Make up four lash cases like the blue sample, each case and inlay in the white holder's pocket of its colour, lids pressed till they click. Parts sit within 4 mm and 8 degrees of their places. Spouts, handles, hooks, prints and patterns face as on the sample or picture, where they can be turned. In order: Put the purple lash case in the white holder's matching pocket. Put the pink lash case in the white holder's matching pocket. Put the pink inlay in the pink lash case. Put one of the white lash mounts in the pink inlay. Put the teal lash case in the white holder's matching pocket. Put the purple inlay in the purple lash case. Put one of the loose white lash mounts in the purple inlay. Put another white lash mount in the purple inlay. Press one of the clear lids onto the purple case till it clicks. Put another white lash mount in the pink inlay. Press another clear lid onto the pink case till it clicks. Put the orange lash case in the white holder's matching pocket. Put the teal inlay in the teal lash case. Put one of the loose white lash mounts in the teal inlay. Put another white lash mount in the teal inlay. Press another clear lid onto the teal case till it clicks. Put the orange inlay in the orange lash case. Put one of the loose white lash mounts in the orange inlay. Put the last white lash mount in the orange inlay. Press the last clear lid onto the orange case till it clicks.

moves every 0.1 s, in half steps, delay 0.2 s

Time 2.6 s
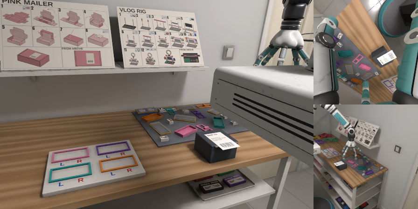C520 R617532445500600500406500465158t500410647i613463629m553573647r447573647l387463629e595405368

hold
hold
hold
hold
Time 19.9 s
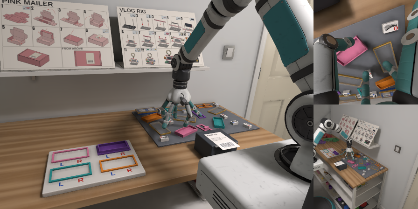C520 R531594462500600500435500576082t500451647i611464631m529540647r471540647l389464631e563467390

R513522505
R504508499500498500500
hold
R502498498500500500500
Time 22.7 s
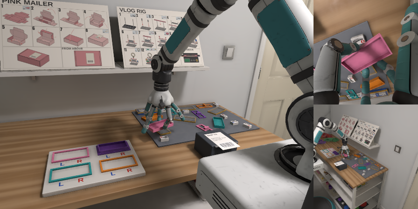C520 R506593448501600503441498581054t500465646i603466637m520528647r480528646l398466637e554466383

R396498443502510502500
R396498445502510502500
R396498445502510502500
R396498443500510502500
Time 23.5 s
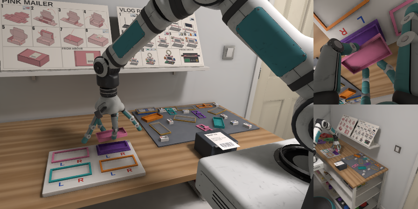C520 R459593425501600506454496589054t500465646i603466637m520528647r479528647l398467638e532475375

R400504446502510502500
R409512450502508502500
R437522464501506504500m501497499
R465528479500504502500
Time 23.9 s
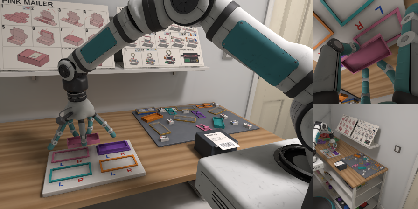C520 R437594413502600507461494592054t500465646i603466637m520528647r479528647l398467638e520485370

R488518492500502502500
hold
hold
hold
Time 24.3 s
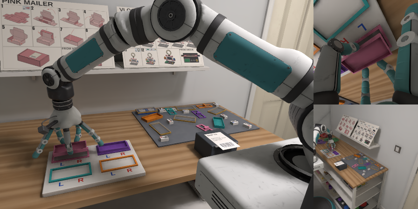C520 R429599409501600508464493593054t500465647i603466637m521528646r479528647l398467638e514493369

R502506500
R502514498500500498500
R502516498
R502510500
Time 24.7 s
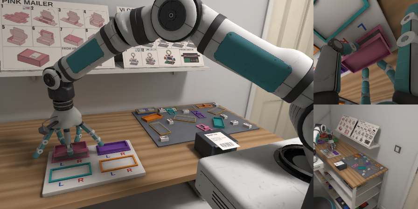C520 R429600409501600508464493593054t500465647i603466637m521528646r479528647l398467638e514493369

R500504498
R499500496
R501500496499498504500
R504500499498498509500
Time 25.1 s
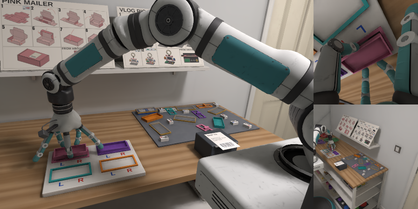C520 R429603409502600508464494593054t500465647i603466637m521528646r479528647l398467638e513495369

R507498496
R507498494m501499500r501498499
R503502497491500498500
R500502502485500495500
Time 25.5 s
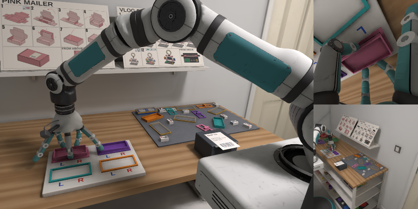C520 R429603409498600507463493593054t500465647i603466637m521528646r479528647l398467638e514493369

R502502502489500494500
hold
hold
hold
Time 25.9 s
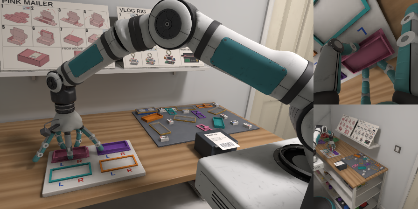C520 R429604409501600499463501593054t500465646i603466637m521528646r479528647l398467638e513497371

Ri502499498m500498500
R502498500t500501500i501500499m500499500r500499500
Rt500499500i501500500m500501500r499500500
Rm501501500r499501500
Rt500499500
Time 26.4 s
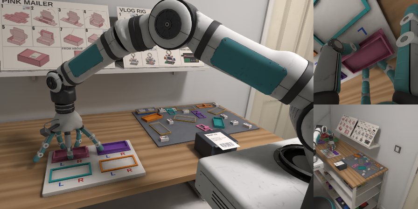C520 R429604409501600499463501593054t500465647i602467638m521529647r479528647l398467638e513497371

Rt500499500m501501500r499501500
Rt500497500i499500501m502502500r498502500
Ri500500501r498503500l499500499
Ri505498496l494498496
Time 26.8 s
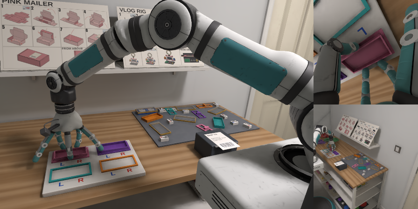C520 R429604409501600499463501593057t500464647i603467637m522530647r479529647l398467638e513497371

hold
hold
hold
R504480499t500504500i505498495m498497500r502497500l495499496
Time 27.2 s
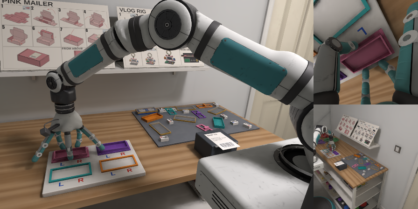C520 R429604409501600499463501593062t500461647i606465635m523531647r477532647l393465634e513497371

R508462500t500505500m497496500r503496500
R529450512t500505500i504499496m497496500r503496500l496499496
R557450527500498500500t500505500m497496500r503496500
R587462543500496500500t500503499m498498499r502498499l498499498
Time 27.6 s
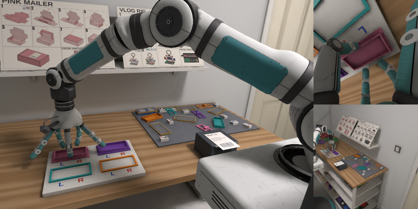C520 R429600409501600499463501593057t500464647i609464632m522529647r478530647l390464632e514495371

R609482552500494500500t500504499i501500499m498498499r502497499l501500500
R621494556500494500500t500501500i504499497m500501500r500499500l497499497
R621496558500496500500t500503500i503499497m499498500r501498500l498499498
R619496558500496500500i501500499l499500499
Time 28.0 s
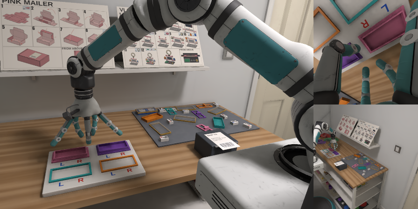C520 R446593417501600500461501592048t500469646i609465633m519526646r481526646l390464632e524482373

R619498556500494500500t500499500i502499498m500501500r501500500l496499496
R619498556500494498500m500501501
R619498556502496498500l496499496
R619498558502496500500l498499498
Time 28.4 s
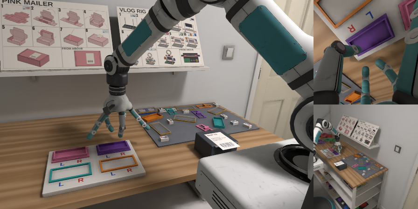C520 R471593430500600499457501590045t500471646i611464631m518525646r482525646l392465633e537472378

R619498558500494500500l498499498
R619498558500494500500
R619498556l496499496
R619498556502496498500
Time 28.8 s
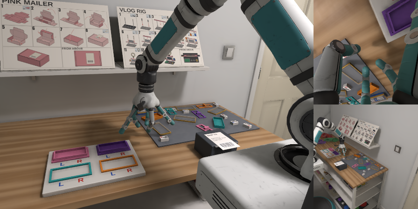C520 R497593442500600499454500589047t500469646i612463630m519526647r482525646l392465633e549467382

R619498556502494498500
R619498556502494500500
R619498558500494500500
R619498558500494500500
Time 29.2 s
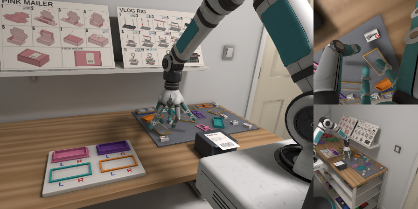C520 R522593455500600500450501587047t500469646i612463630m519526647r482525646l391465633e560465386

R619500556
R616506555502496500500
R607514551502494500500
R575528537
